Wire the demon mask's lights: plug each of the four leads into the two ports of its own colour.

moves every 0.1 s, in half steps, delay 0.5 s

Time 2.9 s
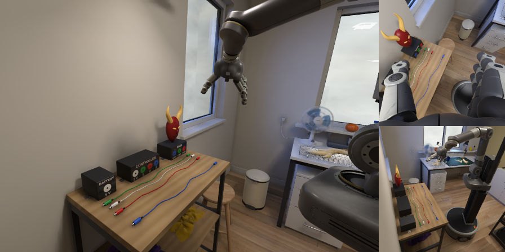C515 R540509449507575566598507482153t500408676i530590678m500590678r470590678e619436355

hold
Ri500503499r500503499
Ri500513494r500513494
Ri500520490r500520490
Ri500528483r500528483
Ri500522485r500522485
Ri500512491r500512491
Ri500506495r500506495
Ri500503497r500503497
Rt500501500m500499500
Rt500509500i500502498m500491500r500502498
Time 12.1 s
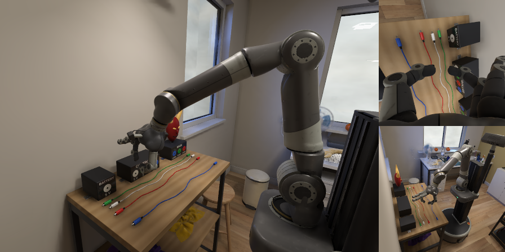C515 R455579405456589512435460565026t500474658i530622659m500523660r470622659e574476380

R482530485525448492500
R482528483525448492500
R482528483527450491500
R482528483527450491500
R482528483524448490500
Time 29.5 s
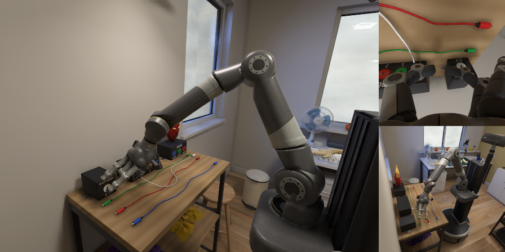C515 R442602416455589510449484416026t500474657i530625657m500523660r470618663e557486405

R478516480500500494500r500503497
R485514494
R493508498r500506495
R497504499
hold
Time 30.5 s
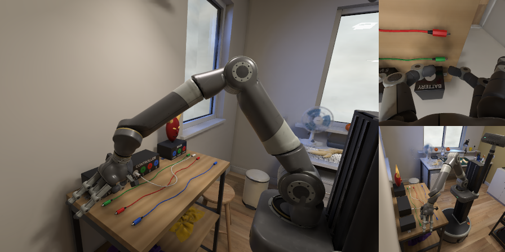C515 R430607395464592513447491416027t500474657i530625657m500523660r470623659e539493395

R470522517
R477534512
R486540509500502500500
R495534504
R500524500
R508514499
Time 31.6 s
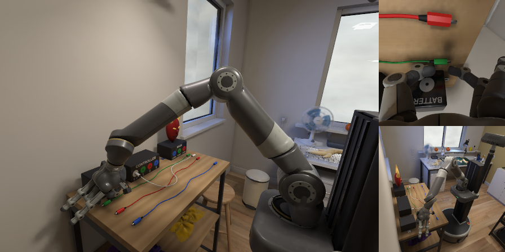C515 R422617399465592514446492416027t500474657i530625657m500523660r470625657e530501398

R540498505
R540500505
R534500506
R523500505
R511500502
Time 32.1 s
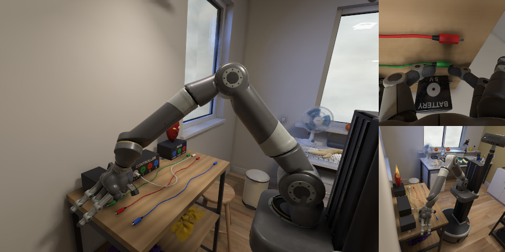C515 R430618399464592514446492416027t500474657i530625657m500524660r470625657e535496397

hold
hold
hold
R500486500500498500500
R500470500500496500500
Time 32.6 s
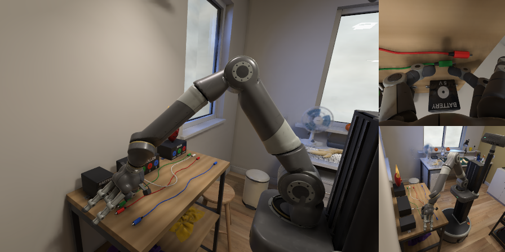C515 R439618401464592514446491416027t500474657i530625657m500524660r470625657e541492396

R502452499503488501500
R502446499507476502500
R504456499512464504500t500503499i500498502m500495498r500499501
R506472498514456504500t500502501i500500499m500498500r500500499
R505484496516452503500t500504499i500498501m500493497r500499501
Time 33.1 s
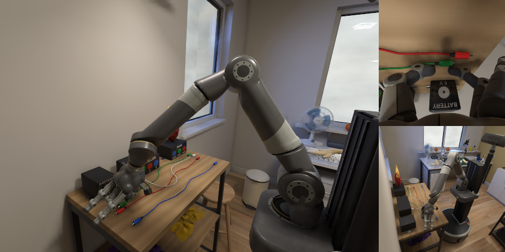C515 R439617401464592514446492416027t500474657i530625657m500524660r470625657e542491396

R505490496520448504500t500501501i500501499m500501501r500501499
R505494496522448501500i500505496r500504496
R505494496520448497500i500505496r500503497
R503494497521448493500i500503497
R503494497520448489500r500503497
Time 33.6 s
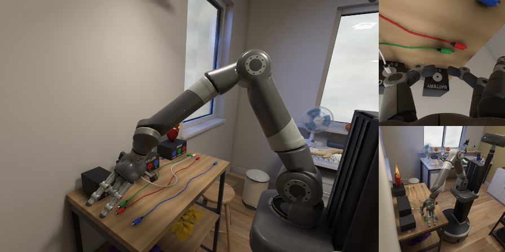C515 R440605400459590511471498404022t500475657i530624658m500521659r470624658e550487398

R503494495515450482500i500501499
R501494497511452477500i500503497
R499496498506452473500
R499498498500452470500
R499500498496456470500
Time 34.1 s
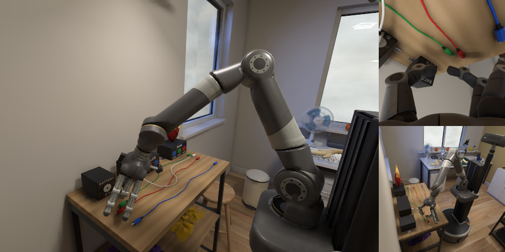C515 R442603399455589506521518404022t500477658i530624658m500521660r470622659e554487403

R499504498492462471500
R497510499492468475500
R497516499494474481500
R500520500495484487500
R499520498497490492500
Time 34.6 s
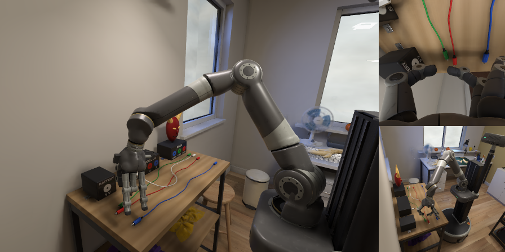C515 R442602398475597497567515427022t500476658i530622659m500522660r470622659e549495415

R500514500499496496500
R500508500
R500502500500500500500
hold
hold
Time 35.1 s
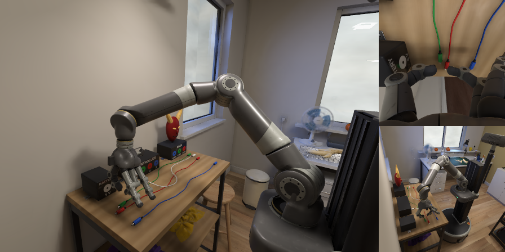C515 R443605397498599487586495449022t500476658i530622659m500522660r470622659e537506421

R497506503500498500500
R493514504500496500500
R493524504500496500500
R497530503500496500500
R499534503
R501534502
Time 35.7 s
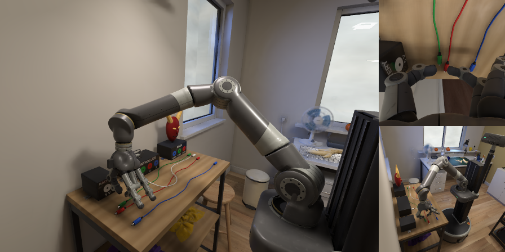C515 R443607397500599486587493450022t500476658i530622659m500522660r470622659e536508422

R500526500
R500516500t500504500i500502498m500496500r500503497
R500512500t500505500m500495500
R500510500m500495500
R500506500t500504500i500503497m500495500r500503497
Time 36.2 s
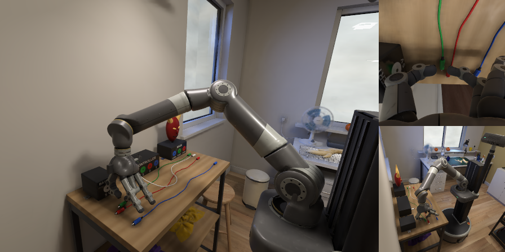C515 R441614398501599486588493453022t500476658i530622659m500522660r470622659e533512423

Rt500503500m500500499
Rt500503500m500501500
Rt500504500
Rt500504500
Rt500502498i500503497m500494497r500503497
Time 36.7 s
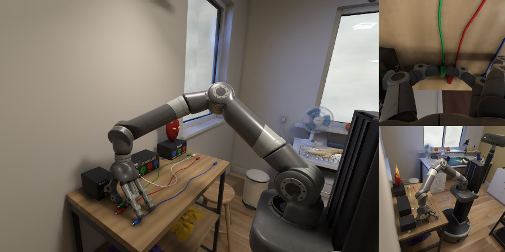C515 R441619398501599486588493453014t500480658i530621660m500518660r470621660e531514424

Rt500509494i500500499m500481490r500500499
Rt500515489i500497503m500472482r500497503
Rt500518488i500494505m500471480r500494505
Ri500493505r500492506
Ri500493505m500471481r500491506
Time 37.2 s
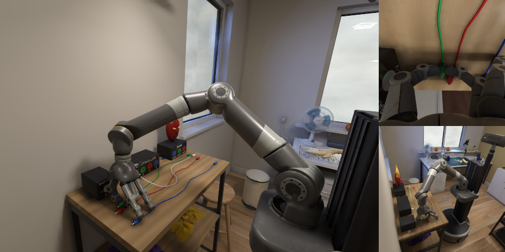C515 R441619398501599486588493453010t500485658i530621661m500518660r470621660e531514424

R498498501i500493505r500491506
R498494501501500504500t500518488i500492505m500471480r500492506
R501484502504502505500i500493505m500470479r500492505
R501472504504504505500t500519488i500494504r500492505
R505462509506512511500i500495503
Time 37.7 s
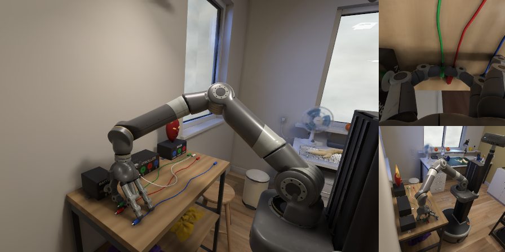C515 R442619398501599485588492453005t500486657i530616665m500514659r470618663e531514424

R512456517510520516500i500499500r500493504
R520456523512530521500i500499500r500493504
R522464528511538526500i500497501
R524474534508544529500i500495503r500496502
R527480537505546532500i500494503
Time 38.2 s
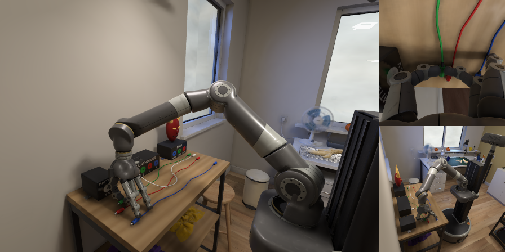C515 R442615399500599486588494452005t500486657i530607671m500514659r470607670e533511423

R529486541501548529500
R529488541496552527500
R528492545488552521500i500497501r500498500
R529496547480552517500
R528502552470550512500i500497501r500498501
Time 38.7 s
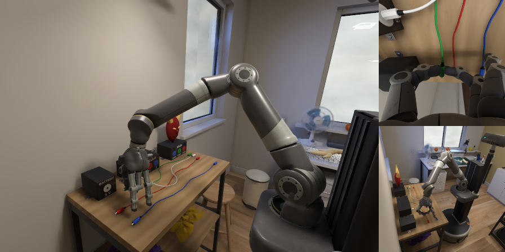C515 R446605406476597499567516428005t500486657i530602673m500514660r470599675e551494417

R527504550460546507500
R526510550452540502500
R522512547447534499500
R519514544442530497500
R518512540439526495500
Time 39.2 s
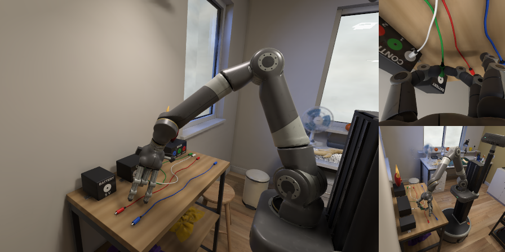C515 R454602418457590510520521404005t500486657i530596676m500514660r470596675e565484406

R514514540441522495500
R510516537443518494500
R505516532451514493500
R499516528460510495500
R493514523471506495500
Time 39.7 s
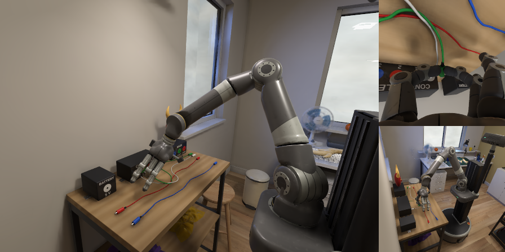C515 R461605431455588486481475405005t500486657i530594676m500514660r470596676e574492427

R488512521482504496500
R487508513490502497500
R491506505
hold
R500500500
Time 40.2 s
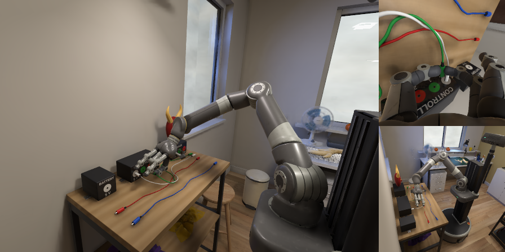C515 R463608439455575452465436432005t500486657i530594676m500514660r470596676e580512451

R501498502500502500500
hold
R500500500
R498500501
R493500504501500502500
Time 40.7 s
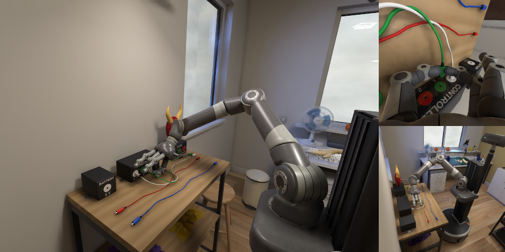C515 R461611443456572446462431439005t500486657i530594676m500514660r470596676e577519455

R489500510
R485500511
R483500512
R483500512
R484500510
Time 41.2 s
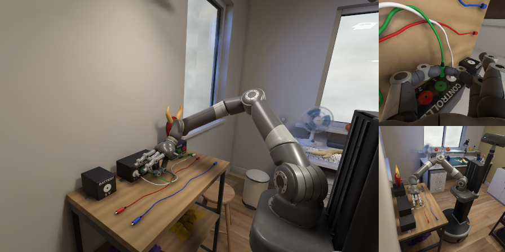C515 R460610443455572447461431439005t500486657i530594676m500514660r470596676e577518455

R487500506
R491500505
R491498505
R493500504
R493500504
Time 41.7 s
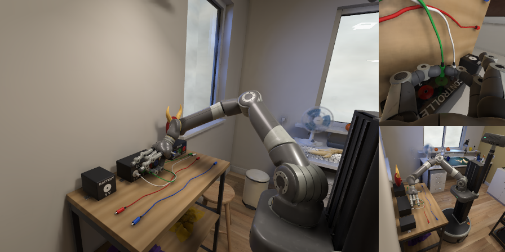C515 R456610446455571447462430439005t500486657i530594676m500514660r470596676e574521456

R493500504
R494498506
R492498507
R490498508
R490498508
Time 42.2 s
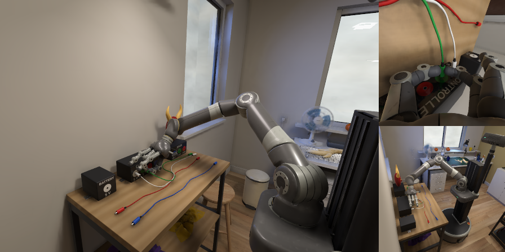C515 R453611447455571447462430439005t500486657i530594676m500514660r470596676e571522456

R488498508
R489498510
R487498511
R485498511
hold
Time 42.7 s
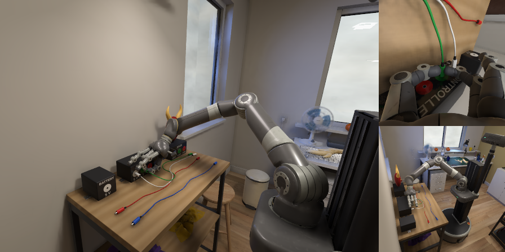C515 R452611448455571446462430439005t500486657i530594676m500514660r470596676e570523456

hold
R494498506
R499498504
R503498501
R506498500
hold
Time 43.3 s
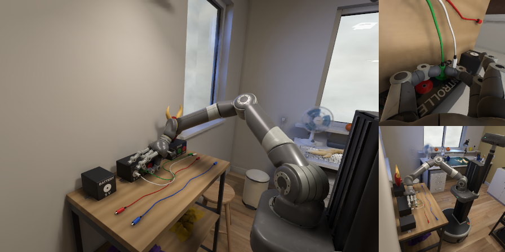C515 R451611449455571446462430439005t500486657i530594676m500514660r470596676e569524456

hold
R502498499t500514491m500476485r500499500
R501498502t500505497m500491496r500499500
Rt500499500m500501500r500501500
Rt500498500m500502500r500501500
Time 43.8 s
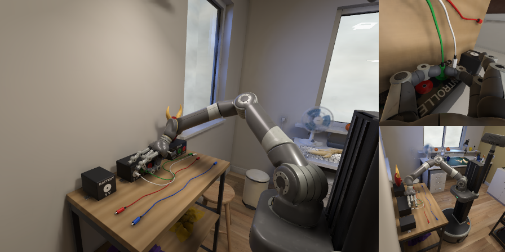C515 R452611449454571447462430439005t500486658i530594676m500514660r470596676e570523456

R500500500t500497500m500503500
Rt500496499m500503499
Rt500494500i500515492m500504499r500514492
Ri500517491m500502500r500521487
Ri500517490m500501500r500520487
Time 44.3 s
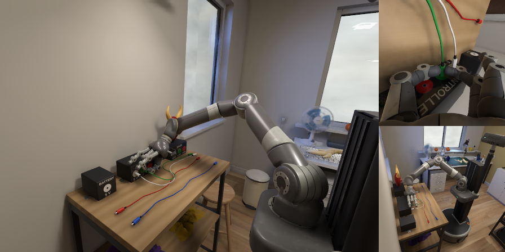C515 R452610449455571447462430439007t500485658i530594676m500515661r470595676e570523456

R509492501503498501500i500516489r500515489
R522480501507498502500i500514490r500510492
R530468494518496502500i500510492r500507494
R528462484532492506500t500497500i500505496m500502500
R519464470545488508500i500502498r500502498
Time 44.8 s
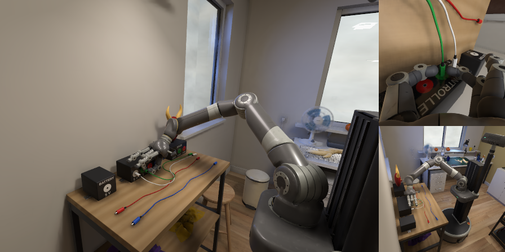C515 R452610449455571447462430439018t500479658i530608670m500520660r470611668e570523456

R510470461553484507500i500504496m500502500
R500474451559478505500i500503497
R492478446561476505500i500504497
R488482439560472503500
R486486435559468501500i500502498
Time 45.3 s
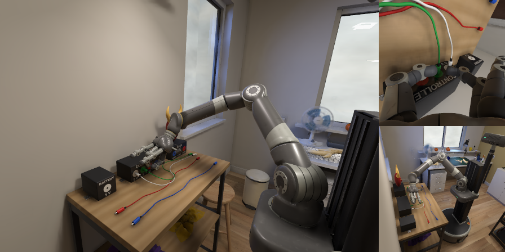C515 R458604447454579459468442425020t500477658i530622660m500521660r470624658e576513451

R483488430552462499500
R481488426547456495500
R481494426537452492500
R481498424527450487500
R480502429516448480500
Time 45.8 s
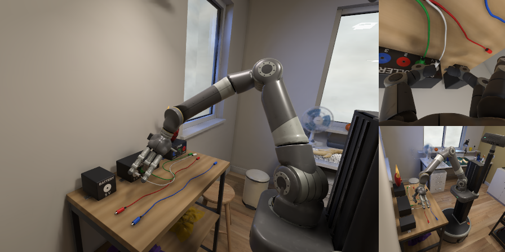C515 R456598433455589496491491401023t500476658i530625657m500522660r470624657e574490424

R479506433509448476500
R480510435502450474500
R481512439497452472500
R481516445493454468500
R481520451490458472500
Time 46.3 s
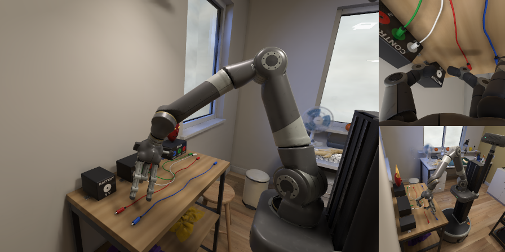C515 R451596413460591509537526411023t500476658i530625657m500522660r470624657e566483406

R486522458490466476500
R491524467491474480500
R493526479493482485500
R494526487495490491500
R498518494497496497500
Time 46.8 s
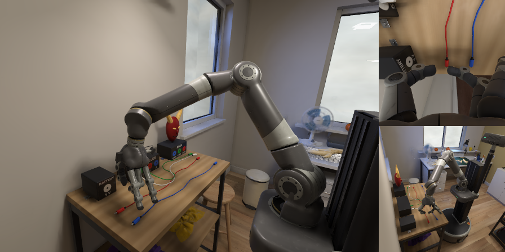C515 R446600396484599495578509439023t500476658i530625657m500522660r470624657e550494416

R501508497
R500502500
hold
hold
hold
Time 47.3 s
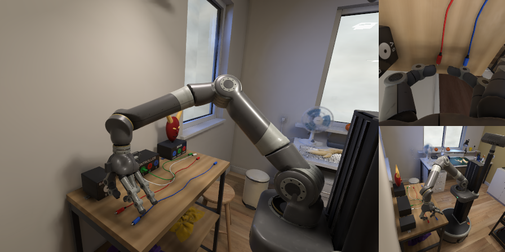C515 R444606389501599486589493455023t500476658i530625657m500522660r470624657e536506419

R501506502
R498516501
R498524501
R498530501
R500532500
R500532500
R500524500
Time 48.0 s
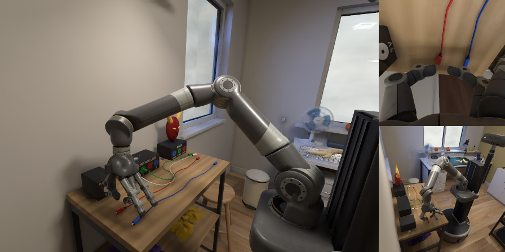C515 R444608389501599486589493455023t500476658i530625657m500522660r470624657e535507420

R500516500t500504500m500496500
R500512500t500505500m500495500
R500510500m500495500
R500506500t500504500m500495500
Rt500503500m500495500
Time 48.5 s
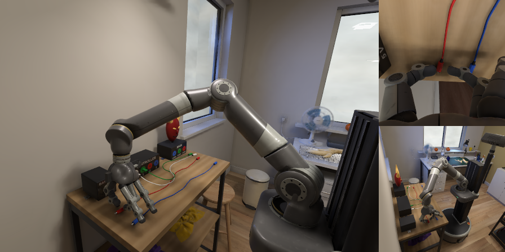C515 R444616389501599486589493455023t500476658i530625657m500522660r470624657e532511421

Rt500503500m500495500
Rt500499500m500499500
Rt500505496i500497503m500489493r500497503
Rt500513492i500493506m500478485r500494505
Rt500518488i500493506m500471479r500493506
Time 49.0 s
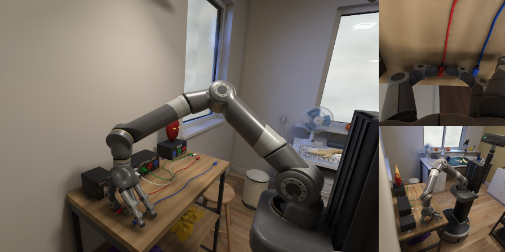C515 R444619389501599486589493455014t500480658i530625657m500517660r470624657e531512422

Ri500492506m500474482r500492506
Rt500519489i500492506m500473482r500492506
Ri500492506r500492506
Ri500492505r500492505
R500494500i500492505m500472481r500492505
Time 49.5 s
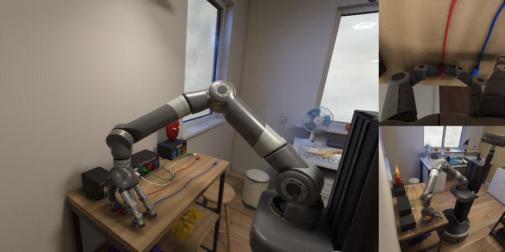C515 R444619389501599486589493455007t500482657i530622659m500512658r470622659e531512422

R500488500501500502500i500492505r500492505
R501478504501502504500i500492505r500492505
R504468507502506506500i500492505r500492504
R510460516506514511500
R515456526510524516500i500496502r500495502
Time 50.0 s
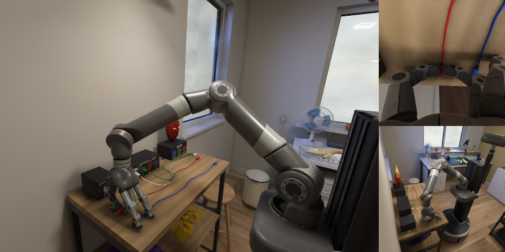C515 R444619389501599486589493455005t500483657i530612667m500512659r470610668e531512422

R523460537510532522500
R526468546509540527500
R529476554508546529500i500499500r500498501
R530480557504548530500
R532486563499550528500i500498501
